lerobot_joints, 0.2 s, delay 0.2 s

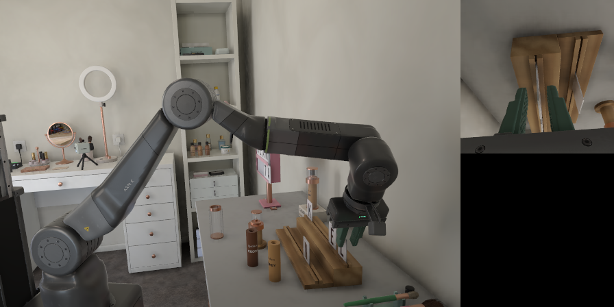R joints -3 52 45 27 88 -102, 697 78 109, -10 44 -89, -98 -22 0, 22. Torso joints 312. Base. Camera 552 -657 457, -15 97 -19, 99 14 -5
{"j1.pos": -3.2, "j2.pos": 52.3, "j3.pos": 45.3, "j4.pos": 26.7, "j5.pos": 87.5, "j6.pos": -101.9, "grip.pos": 20, "t1.pos": 312.4, "forward.pos": 0.0, "left.pos": 0.0, "turn_left.pos": 0.0}

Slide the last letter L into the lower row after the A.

{"j1.pos": -3.5, "j2.pos": 52.0, "j3.pos": 46.5, "j4.pos": 26.6, "j5.pos": 86.0, "j6.pos": -101.8, "grip.pos": 0, "t1.pos": 312.4, "forward.pos": -0.1, "left.pos": -0.2, "turn_left.pos": 0.0}
